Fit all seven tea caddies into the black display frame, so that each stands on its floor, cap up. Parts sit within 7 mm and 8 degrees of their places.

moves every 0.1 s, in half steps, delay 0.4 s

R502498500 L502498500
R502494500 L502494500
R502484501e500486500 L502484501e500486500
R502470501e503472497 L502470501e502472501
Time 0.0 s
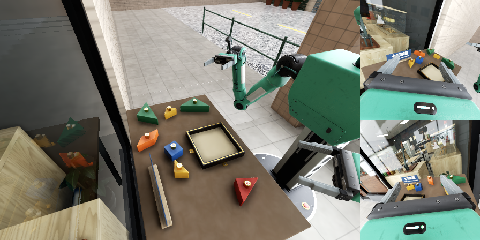C543 R542592452424507436437519576110e613676486 L577593311413513548548498588110e672662261

R504458501e500460498 L504458501e500460502
R504448499e491454506 L504448499e493454498
R502448500e491452506 L502448500e491454496
R500454500e497456503 L500452500e495456497
R502458501e500458500 L502458501e500458500
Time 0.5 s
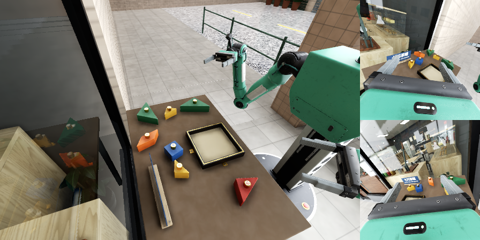C543 R542587453424507436437519576110e613673487 L577588311413513548548498588110e672659261

R502458501e502460500 L502460501e502460501
R502458501e500460500 L502458501e500460502
R502458500e501460498 L502458500e500462502
R502458500e500460498 L502458500e500460502
R504458499e501460498 L504458499e502460501
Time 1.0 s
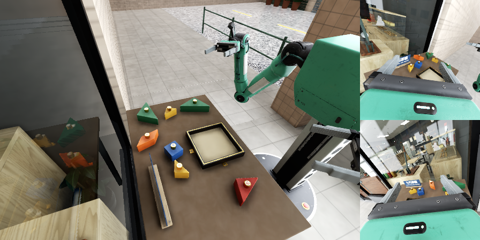C543 R542574453424507436437519576110e611660488 L577575311413513548548498588110e671646260

R504458501e503460497 L504460501e502460501
R502466501e508466492 L502468501e508464506
R502480501e510478491 L502480501e508478506
L502490500
L502496500
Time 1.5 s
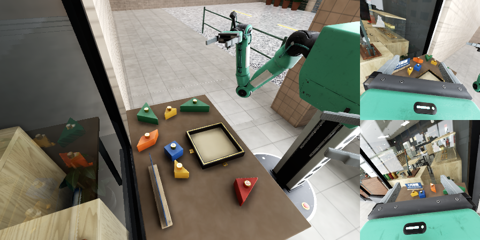C543 R542563452424507436437519576110e612649488 L577564311413513548548498588110e671635260

hold
R502496500
hold
B500497500
B500487500
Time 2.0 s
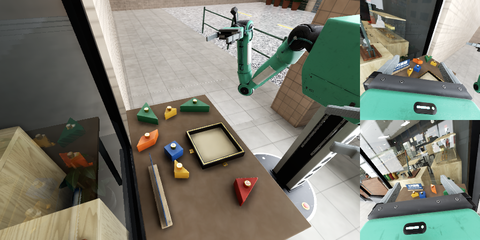C543 R542560453424507436437519576110e614644486 L577561311413513548548498588110e672630261

B499472500
B499458499
B498450499
B498448499
B499455500
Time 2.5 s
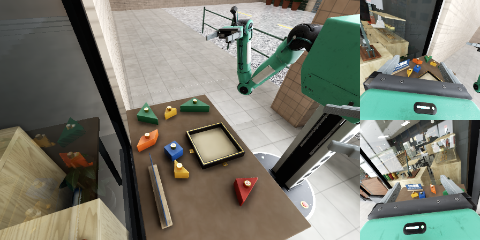C543 R541559454424507436437518576110e612644489 L577561313413513548548497588110e671630263

B499466500
B500483500
hold
hold
hold
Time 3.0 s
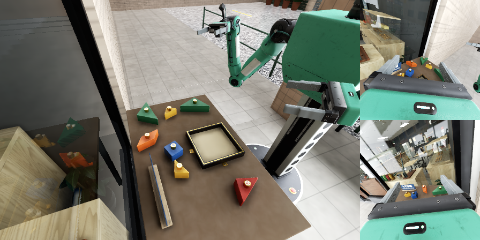C543 R532560482424506436438519576110e605644513 L567560341413513548548498588110e663630287

hold
hold
hold
hold
hold
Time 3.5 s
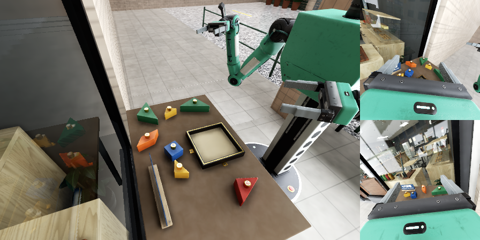C543 R532559482424507436438518576110e603644517 L567561341413513548548497588110e662630291

hold
R502504500502500500460 L502502500500500500460
R501526494505496497460 L501526496497494495460
R497554486512494491460 L502554489493488487460
R495580481520492487460 L500580484491482481463
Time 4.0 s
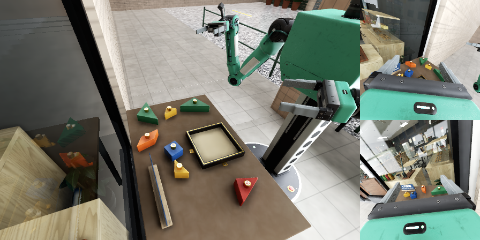C543 R532560483424507436438519576110e603644517 L567560342413513548548498587110e662630292

R494598475523488484477 L499600480488478476500
R494606475522486482500 L501604479488478476500
R494608475525488484500e540506503 L501604477490478474500
R494606475527486485500e532502505 L501604477492478473500
R492604475525486484500 L501606479493476473500
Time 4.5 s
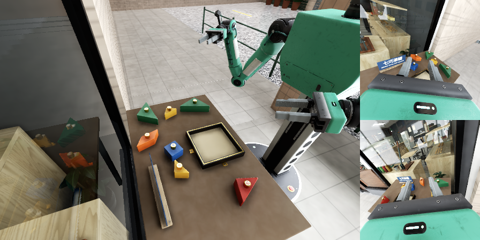C543 R530574479428520433435515574046e610646517 L566575339411525538538498592046e668632293

R494606477525486484500 L503606479493476473500
R495606479527486485500 L503606479495478472500
R495604479528486487500e506494515 L503606479495478472500
R494606477528486487500e500496510 L503606479497478472500
R494604477526484488500e495494512 L506604480500478473500
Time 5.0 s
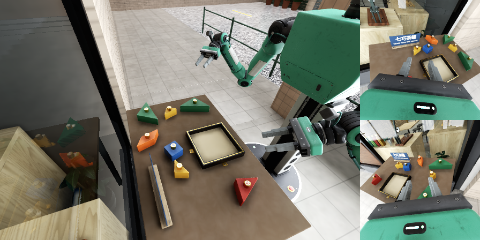C543 R528604472442546432427509568046e621647518 L566604333414549516517499598046e679636298

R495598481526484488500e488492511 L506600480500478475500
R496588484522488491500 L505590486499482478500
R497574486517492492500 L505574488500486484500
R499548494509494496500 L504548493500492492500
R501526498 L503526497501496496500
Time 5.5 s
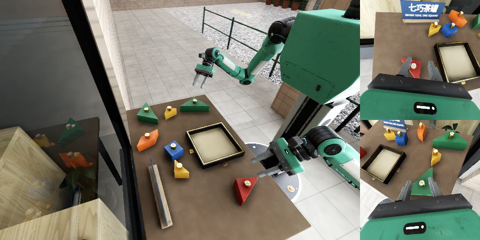C543 R525634466459569440419502558046e623646522 L566634327428570498496499600046e683642306

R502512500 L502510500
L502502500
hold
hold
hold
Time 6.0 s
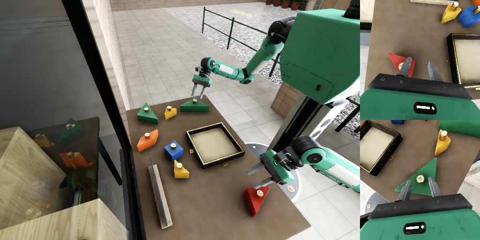C543 R525649463466577446415500553046e622645524 L567649324437577492486500599046e685644311

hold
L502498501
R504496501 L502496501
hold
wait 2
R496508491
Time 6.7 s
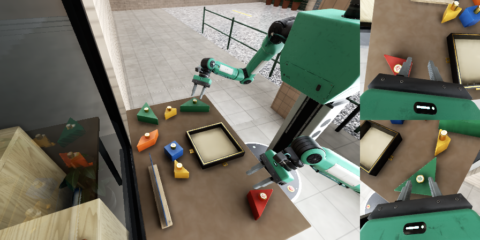C543 R524649463466577446415500553046e623645523 L567649324437577492487500599046e685644311

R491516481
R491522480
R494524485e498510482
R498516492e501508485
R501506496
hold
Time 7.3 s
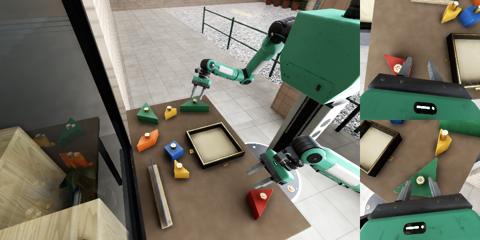C543 R524651461466577446415500553046e622645522 L567649324437577492487500599046e685644311

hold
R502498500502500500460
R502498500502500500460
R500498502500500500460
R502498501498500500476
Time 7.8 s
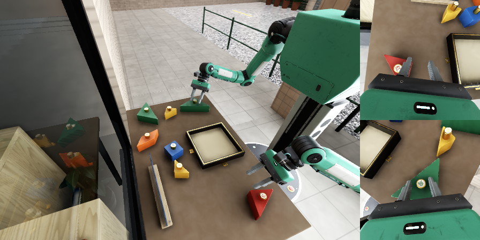C543 R522655459466577446415500553046e622647520 L567649324437577492487500599046e685645311

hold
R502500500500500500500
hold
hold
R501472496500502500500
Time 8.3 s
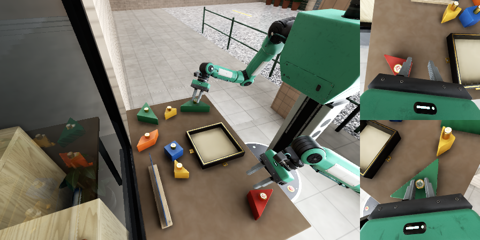C543 R522655459466577446415500553024e622647520 L567649324437577492487500599046e685645311

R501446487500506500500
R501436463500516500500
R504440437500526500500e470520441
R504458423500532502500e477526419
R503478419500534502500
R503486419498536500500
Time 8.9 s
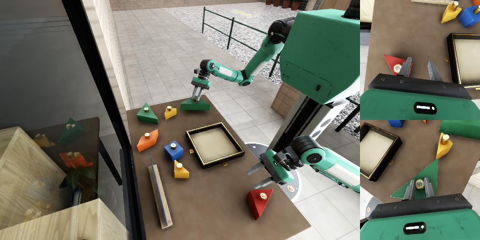C543 R522648457464577447417500556024e619646520 L567649325437577492487500599046e685645311

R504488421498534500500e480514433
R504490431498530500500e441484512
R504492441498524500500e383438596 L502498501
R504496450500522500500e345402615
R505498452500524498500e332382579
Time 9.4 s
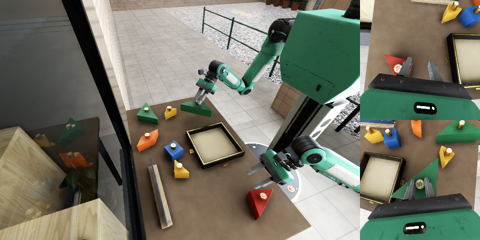C543 R523640435450577461439500579024e614653500 L567649324437577492487500599046e685644311

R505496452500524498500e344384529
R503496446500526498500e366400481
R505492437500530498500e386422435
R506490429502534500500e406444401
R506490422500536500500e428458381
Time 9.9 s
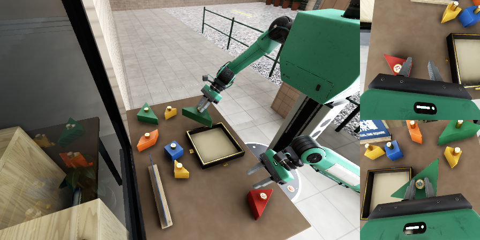C543 R523639418441577475461500592024e582635514 L567649325437577492486500599046e685644311

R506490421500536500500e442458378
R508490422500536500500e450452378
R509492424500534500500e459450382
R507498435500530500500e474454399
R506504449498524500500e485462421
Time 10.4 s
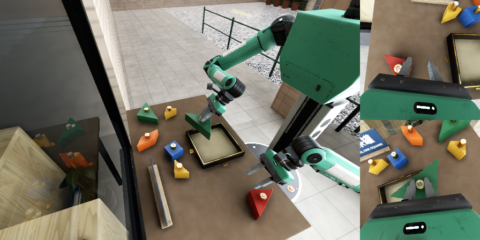C543 R524637398436577494491500600024e553616495 L567649324437577492487500599046e685644311

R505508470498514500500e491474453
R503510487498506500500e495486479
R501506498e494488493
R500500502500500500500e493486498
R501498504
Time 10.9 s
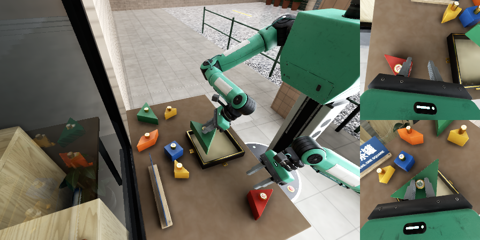C543 R526638380437577512519500598024e544603466 L567649324437577492487500599046e685644311

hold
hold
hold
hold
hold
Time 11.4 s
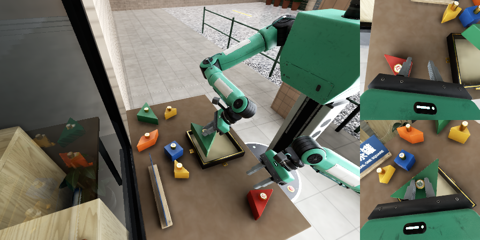C543 R526639379437577513520500598024e543600463 L567649324437577492487500599046e685644311

R501498504
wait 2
R498510500e495490497 L515494486
R495524497e492480494 L527490469
R497524497e492480494 L533490459
R500524500e497492497 L535494459
R499524502e497494497 L528504462
R499522502e497492497 L515514470
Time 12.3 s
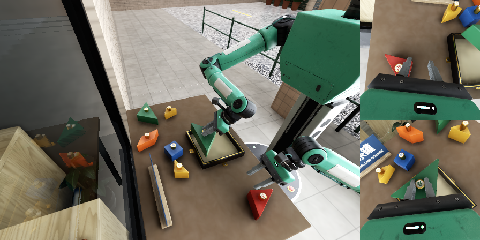C543 R526641379437577513520500598024e542599464 L568649323437577492487500599046e686644310

R498522500e499494494 L502524483
R499522502e499494494 L493530496
R499518502e497490495 L492524500
R500512502e496488493 L496512501498500500500
Re497492495 L499504502
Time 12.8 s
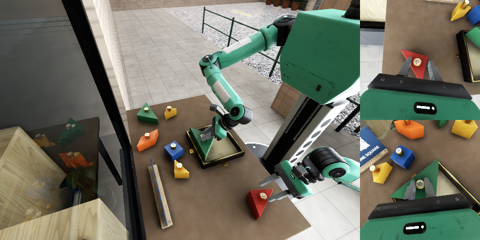C543 R524648379437577513520500598024e541596462 L575649312437577492487499599046e697638305

hold
hold
L500498502
L500498502500500500460
L500498502500500500460
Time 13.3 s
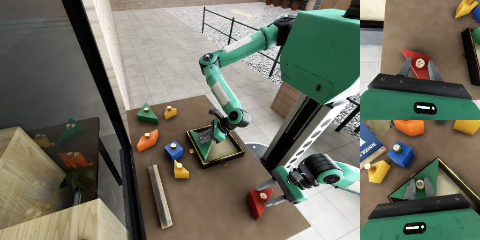C543 R524652378437577513520500598024e540594461 L574655311437577491487500599046e697639306

L500498502500500500460
L502498501500500500476
hold
L500498502
hold
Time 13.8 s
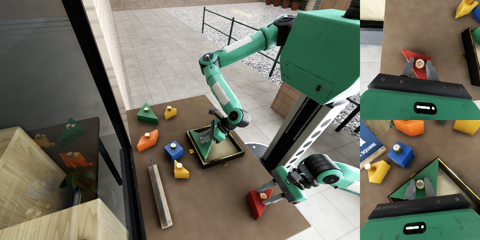C543 R524652378437577513520500598024e540594461 L573655311437577492487500599024e697639306

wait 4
L501498504
hold
hold
hold
R502504501500500498514
hold
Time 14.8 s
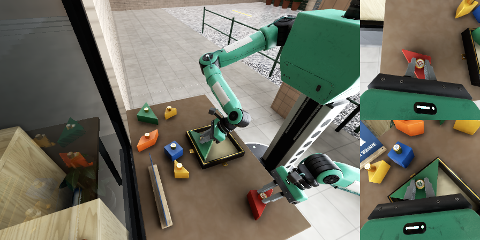C543 R524652378437577513520500598024e540594461 L574655311437577492487500599024e697639306

hold
R500498502 L500498502
R500482502e493480498 L499484506500502500500
R502458501e482446494 L498458511500504500500
R483446506500496502508e478432501 L494434528500510500500
R446452513500490502500e480444521 L487424557500520500500
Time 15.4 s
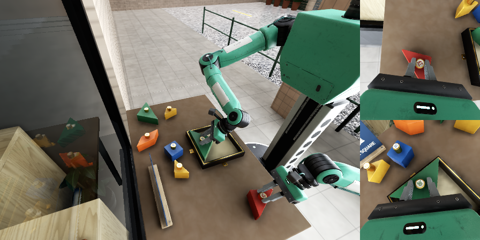C543 R524653378438577513520500598038e540594461 L573655311437577492487500599024e697639306

R414470519500488502500e485462539 L479430583500530500500
R400488520500486502500e489474542 L474448597500536500500
R397498518500486502500 L475464603500538500500e431508504
R399500518500486502500 L479472602500538502500e433510512
R402500519499486502500 L479478600500540502500e433508512
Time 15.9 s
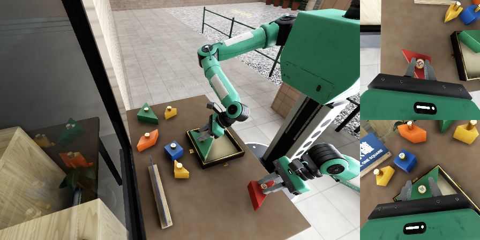C543 R519644379436576511516500599046e536582463 L572643318437577497495500600024e690638302

R398500520499486502500 L479484600500540500500
R397500518499484502500 L479486602502538500500
R397500518499484502500 L479488600502538501500
R406502518499486502500 L479492600500538502500
R421508515500488502500 L481496599500538500500e428504534
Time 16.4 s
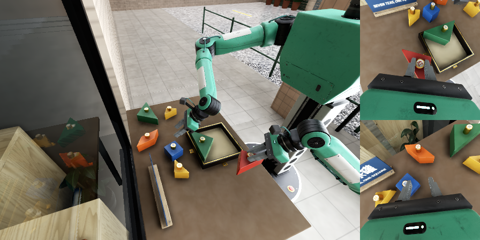C543 R490643384434575503504500600046e534577472 L565634344439577519530501595024e671640303

R445514509500492502500 L482500599500538500500e431504539
R472516505 L482502597500538502500e435500538
R492512502498498500500 L482506597502538501500e438498540
L482512599502538500500e438496542
R502500501 L485518590500534500500e446496542
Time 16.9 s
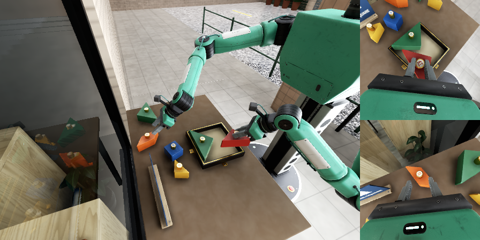C543 R463644388434575494491500600046e534576475 L559632372451578539563500578024e652641309

L488524577500530500500e457498537
L492524553500522500500e474500527
L496518528500512502500
L501512512
hold
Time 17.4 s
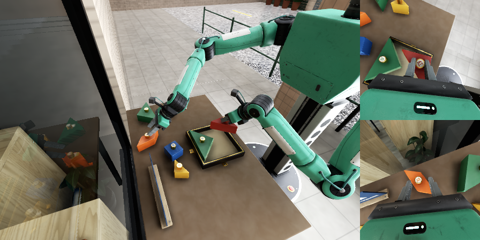C543 R459647389433574492489500599046e534578474 L553635398468578554586500551024e635640321

L502500500500500500500
hold
hold
hold
hold
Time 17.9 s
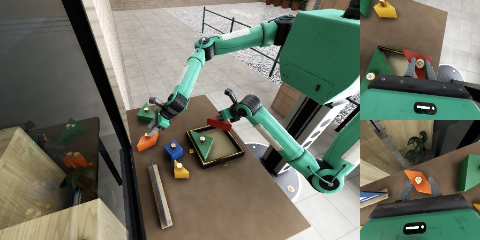C543 R459647389433574492489500599046e534578474 L552640406473577558591500541024e632641325

hold
R504498499 L503498497
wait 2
R502496500
hold
R500500498 L504498499
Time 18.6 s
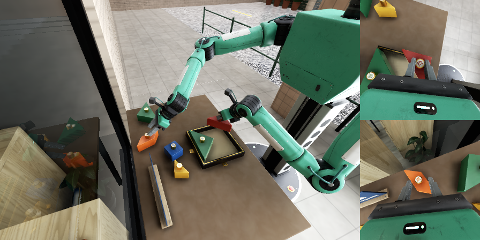C543 R459647389433574492489500599046e534578474 L552641406474577557591500541024e632641324

R493510496 L503502497
R486520491 L503508495502502500500
R484526492 L503518495
R486524493 L503528497500500500500
R491514498 L504532501
R500506498500500502460 L503530505
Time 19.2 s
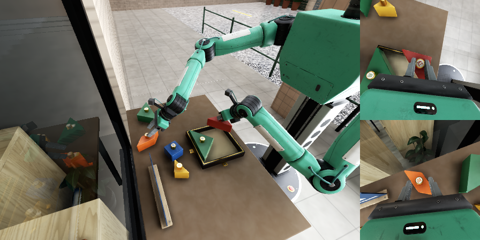C543 R458649388434574492489500599046e534579473 L552641406474577558591500541024e632641324

R502500500500500502460 L505528505
R502498501500500500460 L505524505
R502496501500500500476 L505518503
L502512501
L502506500
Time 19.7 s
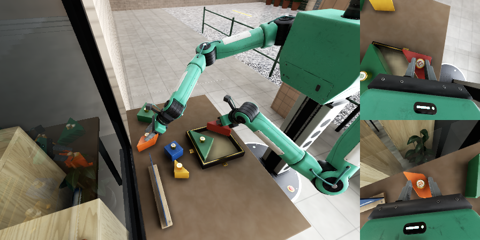C543 R455654387433574492489500599033e536582468 L552649406474577558591500541024e636642324

hold
hold
R502498500 L502498500500500500514
hold
hold
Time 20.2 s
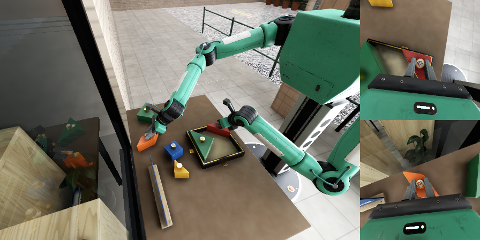C543 R455654387433574492489500599023e536582468 L553653406474577558591500541024e638643324

hold
L502494500
L502472489
R504492501 L496452474500498500508e483488490
R508470500500498500500 L474450451500496500500e479482480
R516444498500494500500e490466519 L453458431502496501500e475474473
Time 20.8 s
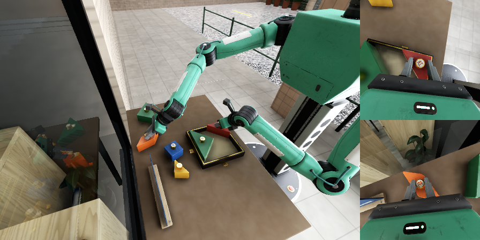C543 R455654387433574492489500599023e536582468 L553653406474577558591500541038e638643324

R538428497500486500500 L438474420502494501500e477474471
R563424497500478500500 L433494417502492501500
R585434496500470500500 L431500418502492501500
R598448495500466500500 L431500420502494501500
R601460494500464498500e501472557 L429502418500494502500
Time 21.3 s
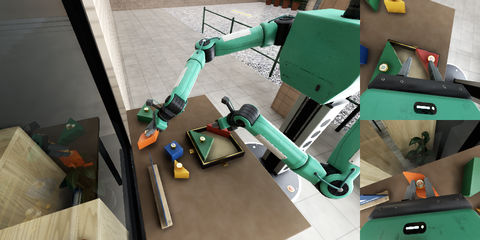C543 R457646386433574490485500599023e534579471 L545643394472577558590500543046e634639319

R603464492500462498500e503476547 L429502416500492502500
R605470491500462500500e504480544 L429500416502492501500e468474495
R605474493500464500500e505482540 L431500420503492503500
R608478495500462498500e506488535 L431502418501492504500
R605480493500462498500e506488534 L431502420500492502500
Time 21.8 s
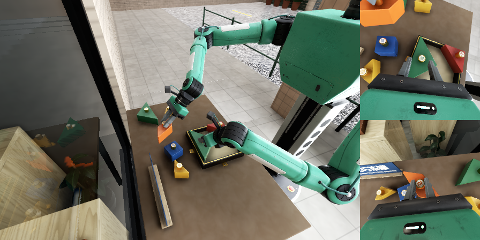C543 R482631385439574470456500590023e533569489 L525643370468575558587500549046e628632313

R607484493500462500500e506492523 L440506430500494502500
R608486495500462500500e505488521 L452512444500494502500
R608490495500462498500e504490518 L471514466
R608494495500462498500e503492512 L488514484500498500500
R606496495500464500500e501498506 L497508495
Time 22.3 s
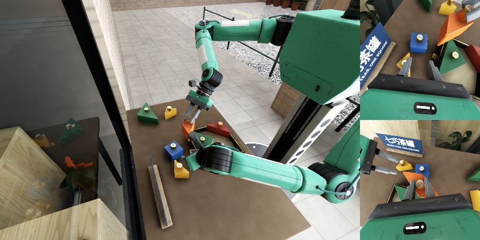C543 R510625383453574451428500569023e535564500 L505644348463573557584500555046e618624311

R610500496500462500500 L502504500
R608514497500462500500e499504494
R602526498500466500500e497508486
R580540497500474500500
R553550500500482498500
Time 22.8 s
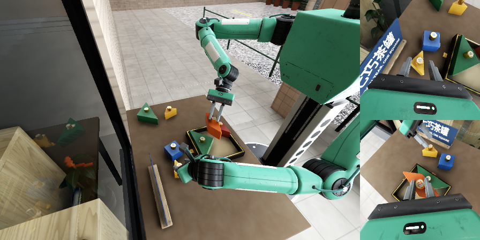C543 R539624382473574438408500540023e536562505 L499647341461573557582500557046e613620312

R529544501500490498500
R511526502
R504512501
R502504500 L502498500
hold
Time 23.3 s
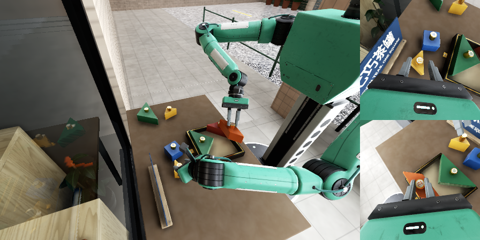C543 R560634382489574434401500516023e536567503 L499648341461573556582500557046e613620312

hold
hold
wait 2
L502496501
hold
L502498501
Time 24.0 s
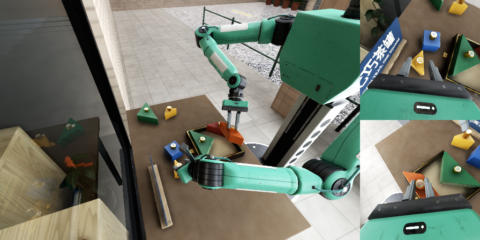C543 R560637382490574434401500516023e536571503 L499648341461573556582500557046e613620312

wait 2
R504512499498498500500 L499512506
R504526499499496502500 L496524511
R504532499e501516494 L495528514
R504530501 L495524512
R504532501 L498516507
R505530503 L499506504500498500460
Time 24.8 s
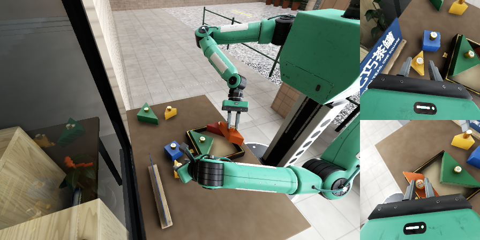C543 R560638381490574433401500515023e537572503 L499649341461573556582500557046e613620312

R507528504 L500500502500500500460
R505524503 L502498501500500500462
R504518501
R502512501
R502506501
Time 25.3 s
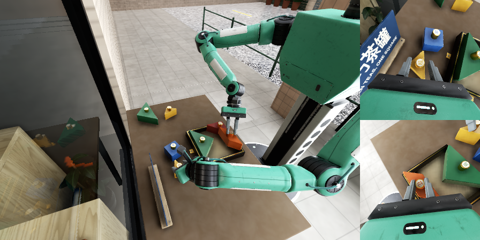C543 R561647381490574433401499514023e538578502 L497655344461573556582500557038e612621315

hold
hold
hold
hold
R502500500500500500514
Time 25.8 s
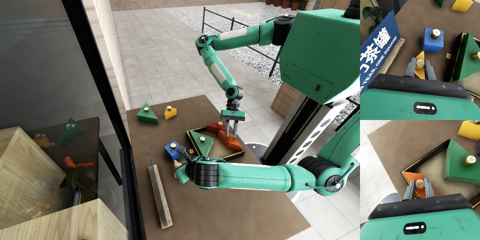C543 R561652382490574433401499514023e539583502 L497655344461573556582499557023e612621315

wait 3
R499484506500502500500e497484503 L502482501
R495462515500504500500e495468515 L505458503500498502500
R480448529500512500508e500460533 L510432514499492502500
R456450548500522500500 L516418531500482500500
R436466559500530500500 L524422548500472500500
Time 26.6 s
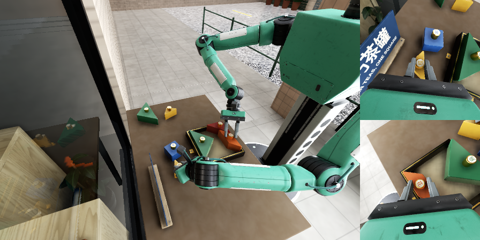C543 R561652382490574433401499514037e539583502 L497655344461573556582499557023e612621315

R426484561502534500500e522486558 L528436557500468500500e519524510
R422496560502536500500e520490549 L529452561500466500500
R421500558500536500500e521494546 L529462561502464500500
R423502557500536500500 L529470561502464500500
R423500557502536500500 L531472560500464500500
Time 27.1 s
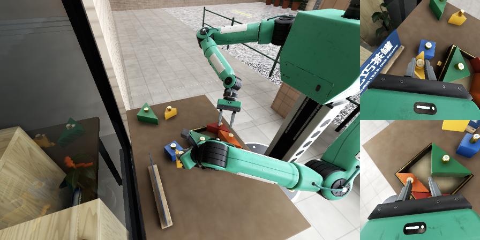C543 R552642392480574435404500529045e541575514 L500638350454573550574500568023e615622312

R424502559502536500500 L531476560500464500500
R424500559502536500500e514494523 L531480560500464500500
R424500559502536501500e511492520 L532482558500464500500e490514546
R425500557502534501500e510496516 L532486556500464498500e483498525
R426502559502536500500e509498512 L532492558502464500500e473482507
